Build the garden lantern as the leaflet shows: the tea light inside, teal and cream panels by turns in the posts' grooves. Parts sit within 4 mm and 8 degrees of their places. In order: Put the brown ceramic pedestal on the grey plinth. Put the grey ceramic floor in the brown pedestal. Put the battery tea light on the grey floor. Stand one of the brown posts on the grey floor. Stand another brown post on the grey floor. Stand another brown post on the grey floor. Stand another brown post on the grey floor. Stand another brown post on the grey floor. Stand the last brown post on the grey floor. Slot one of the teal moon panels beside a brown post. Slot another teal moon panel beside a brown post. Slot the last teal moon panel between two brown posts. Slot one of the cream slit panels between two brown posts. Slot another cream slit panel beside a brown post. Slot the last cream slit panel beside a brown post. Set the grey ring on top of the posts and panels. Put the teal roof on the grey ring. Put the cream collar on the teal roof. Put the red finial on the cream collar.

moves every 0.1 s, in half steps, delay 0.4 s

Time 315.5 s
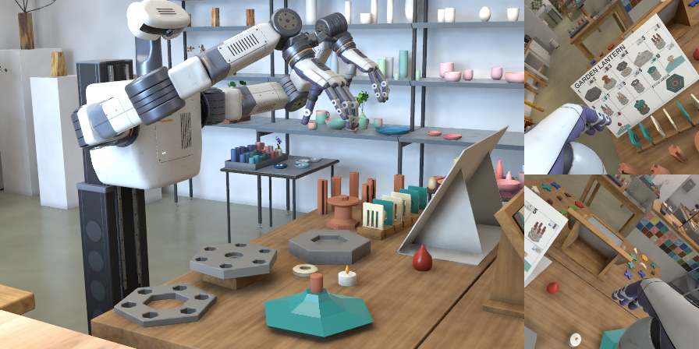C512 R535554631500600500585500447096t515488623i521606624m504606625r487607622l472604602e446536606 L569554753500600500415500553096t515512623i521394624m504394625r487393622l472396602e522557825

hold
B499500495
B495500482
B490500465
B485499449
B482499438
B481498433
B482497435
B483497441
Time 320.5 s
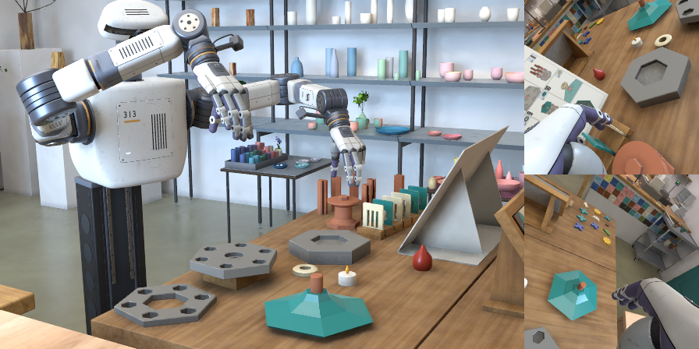C512 R483554604500600500562500422096t515488623i521606624m504606625r487607622l472604602e391536610 L552606719500600500465500594096t515512623i523394624m506394625r490460566l479461560e517553819

hold
L502514500500504500500t500495501i501508501m500505500
L502526500500508500500
L502536500500510500500i500507501m500505500
L502534500500508500500t500493500i500505500m500505500
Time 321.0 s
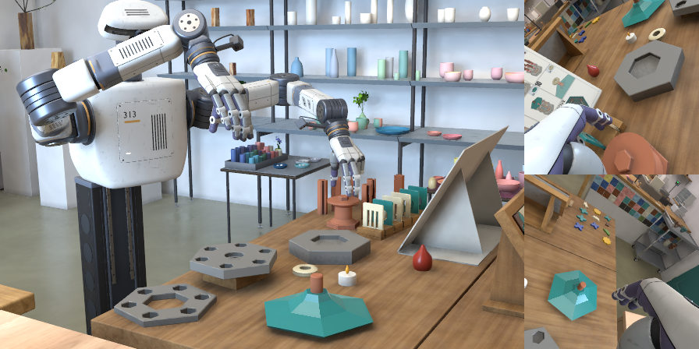C512 R483554604500600500562500422096t515488623i521606624m504606625r487607622l472604602e391536610 L552611721500600500467500594096t515512623i523394624m506394625r490460566l479461560e516553820

L502528500i500505500m500505500
L500518500500502500500t500494500i500504500m500505500
L500510500t500499500i500499500m500505500
Lm500505500
Lt500492501i499504500m500502500
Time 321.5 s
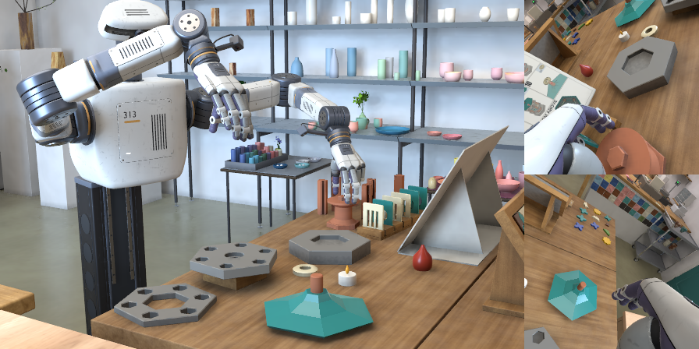C512 R483554604500600500562500422096t515488623i521606624m504606625r487607622l472604602e391536610 L552617721500600500472500596089t515506624i524404626m506400625r490460566l479461560e517554819

Lt500482501i499509501m500506500r500500497l500500498
Lt500473500i499513501m500510500l501500497
Lt500472500i499513501m500512500r500500497
Lt500472500i499514501r500500497l501499497
L502494499r500500497
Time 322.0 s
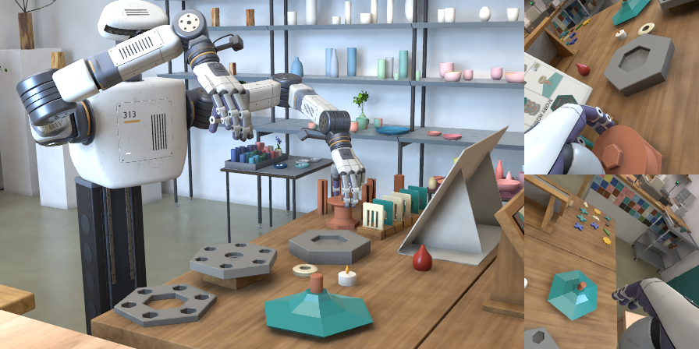C512 R483554604500600500562500422096t515488623i521606624m504606625r487607622l472604602e391536610 L552620721500600500473500596084t515503624i524404625m506405625r490460566l479461560e517554819

L500480498r500500497l500500498
L499458487r500500497l500500498
L492432473500502500500
L488410456500504500500m500513499r500499497l500499498
L483400442500506500500
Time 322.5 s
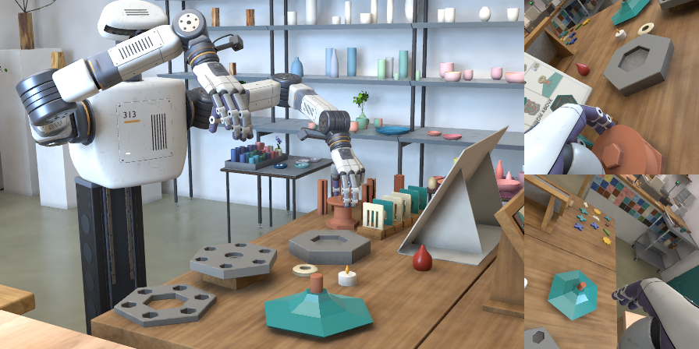C512 R483554604500600500562500422096t515488623i521606624m504606625r487607622l472604602e391536610 L552620721500600500473500596081t515501624i524405625m506405625r490460562l479460556e517554819

L482406430500508500500
L480426417500508500500t502473499r500499499l500499498
L476458405500508500500
L472496396500508500500
L471526394500508500500r499499499e548530405
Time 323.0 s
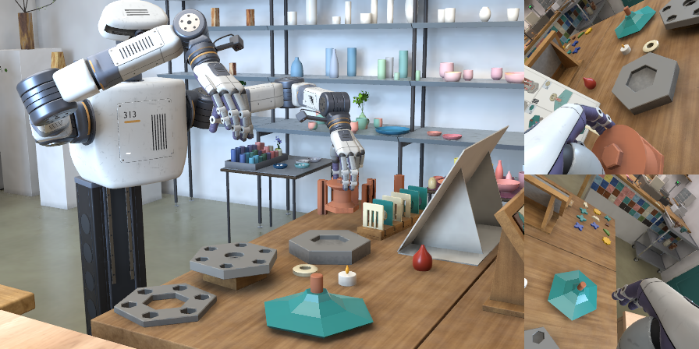C512 R483554604500600500562500422096t515488623i521606624m504606625r487607622l472604602e391536610 L550604713500600500476500597080t515500624i524405625m506405625r490459558l479460553e521556815

L473540392499508498500e540528405
L476542399499506498500e531528407
L476540407498506500500e524530411
L477534420e517522424
L482526434498504500500
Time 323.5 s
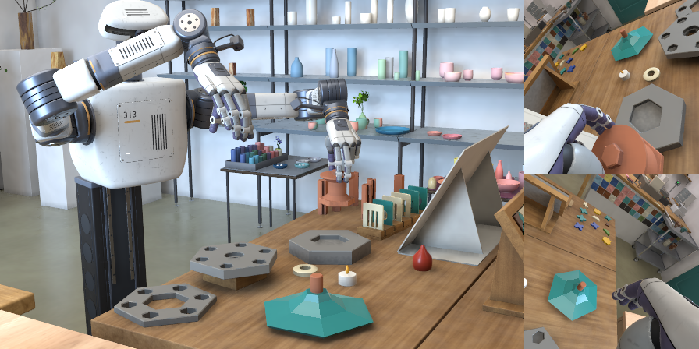C512 R483554604500600500562500422096t515488623i521606624m504606625r487607622l472604602e391536610 L545597690499600501482499598080t516500624i524405625m506405625r490458557l478459551e535564794

L486518449
L488512464
L493506478
Lt500474500i499515501
hold
